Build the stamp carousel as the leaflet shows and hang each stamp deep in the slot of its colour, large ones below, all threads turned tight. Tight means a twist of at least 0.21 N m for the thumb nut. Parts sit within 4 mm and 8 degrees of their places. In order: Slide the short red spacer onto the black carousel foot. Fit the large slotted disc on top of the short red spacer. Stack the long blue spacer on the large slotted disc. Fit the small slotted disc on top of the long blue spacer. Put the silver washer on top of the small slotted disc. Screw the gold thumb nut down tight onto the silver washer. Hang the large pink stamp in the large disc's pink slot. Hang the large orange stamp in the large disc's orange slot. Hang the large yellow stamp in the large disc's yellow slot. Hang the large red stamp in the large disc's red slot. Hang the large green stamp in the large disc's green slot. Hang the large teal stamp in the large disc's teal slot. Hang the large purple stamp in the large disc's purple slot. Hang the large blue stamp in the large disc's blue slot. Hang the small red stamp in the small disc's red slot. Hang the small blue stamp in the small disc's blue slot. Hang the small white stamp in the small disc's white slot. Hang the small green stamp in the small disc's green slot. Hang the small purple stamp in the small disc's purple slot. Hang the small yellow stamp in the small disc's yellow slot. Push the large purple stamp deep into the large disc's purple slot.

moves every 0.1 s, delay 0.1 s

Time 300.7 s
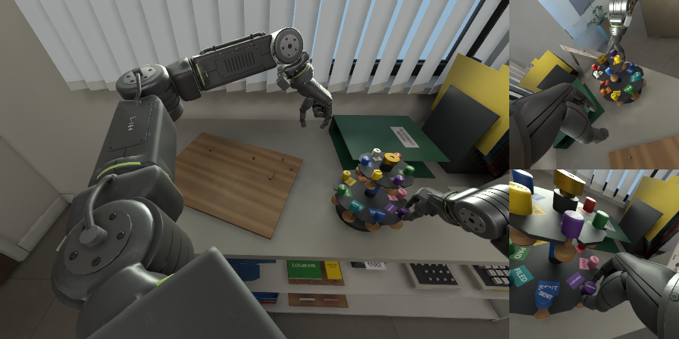C545 R594614324478597514555501583013t513520605i513555606m505537562r492534556l482533550e605571224 L538579370500600499401500514022t513485605i513437606m506463562r492467556l482467549e449548345 E549545

Rt500504500i500493500
Rt499500500i500497499
Rt500505499i501493498m500500499r500500499l500500499
Rt500506498i501492497m500500497r500500497l500500498
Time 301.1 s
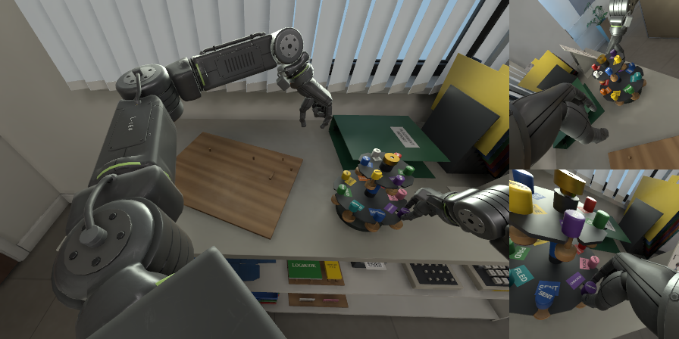C545 R594614324478597514556500583010t513522605i513552606m505537562r492534555l482533550e605571224 L538579370500600499401500514022t513485605i513437606m506463562r492467556l482467549e449548345 E549545

hold
Rm500500497l500500498
Rm500500497r500500498l500500498
R499498501r500500498
R497498503
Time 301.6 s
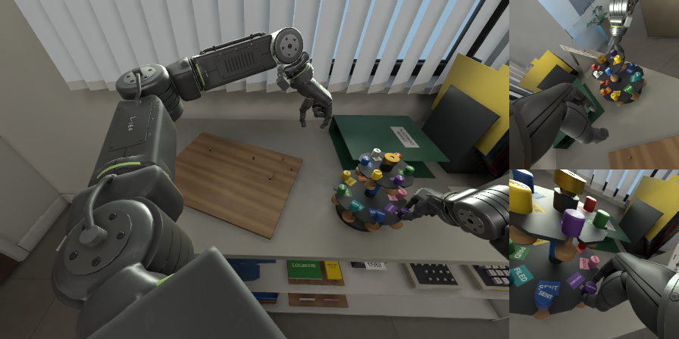C545 R594614324478597514556500583010t513522604i513552606m505537559r492534552l482533547e605571223 L538579370500600499401500514022t513485605i513437606m506463562r492467556l482467549e449548345 E549545

R496497505m500500498r500501498l500501499
R495498505
R496499504
hold
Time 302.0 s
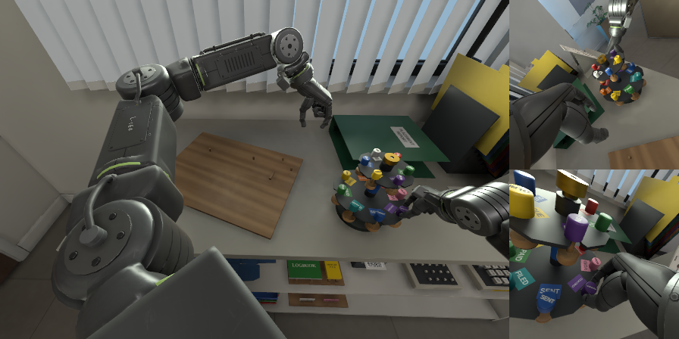C545 R593614326478597514556501583010t512522604i513552606m505537556r492534550l482534546e604571225 L538579370500600499401500514022t513485605i513437606m506463562r492467556l482467549e449548345 E549545

R499501500
hold
hold
hold
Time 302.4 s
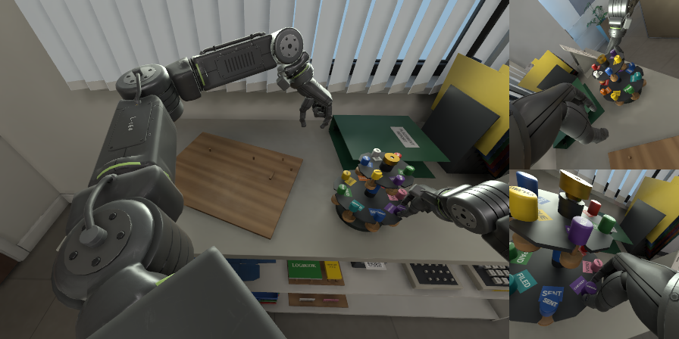C545 R593614327478597514556501583010t512522604i513552606m505537556r492534550l482534546e604571226 L538579370500600499401500514022t513485605i513437606m506463562r492467556l482467549e449548345 E549545

hold
R500498498t501503499i501497499
Rt500499500i500500501
R500497498i500501500
R501496498500499500500t500498500i500501500
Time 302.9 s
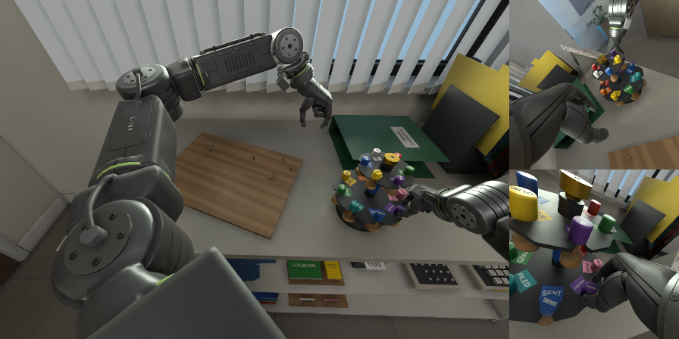C545 R593614327478597514556501583012t512521604i513553606m505537556r492534550l482534546e604571226 L538579370500600499401500514022t513485605i513437606m506463562r492467556l482467549e449548345 E549545

R504487496500495500500t500498500i500502499
R508477491500490500500t500497500i500503500
R511466479500486500500t500492500i499511500m500500502r500500502l500500501
R512458467500483500500i499511500m500501503r500500503l500499502e516480471
